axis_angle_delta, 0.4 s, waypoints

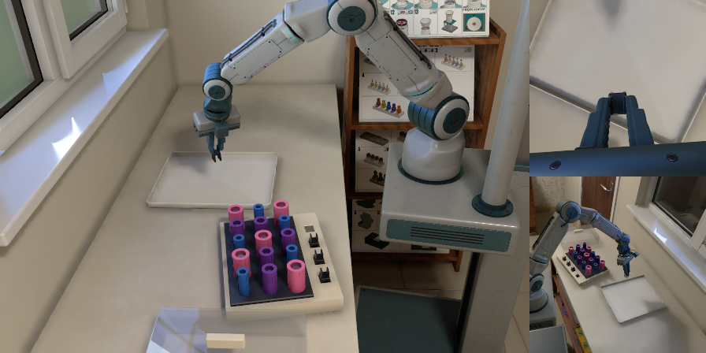R 618 78 170, 22 -26 -94, -79 -62 -1, 16. Base. Camera 152 1232 841, 24 -81 -53, -97 -25 -5

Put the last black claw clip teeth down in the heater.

position: -13.4 6.5 0.0; rotation: -0.01 0.03 -1.00 7.9; gripper: 1.0
base: 0.0 0.0 0.0
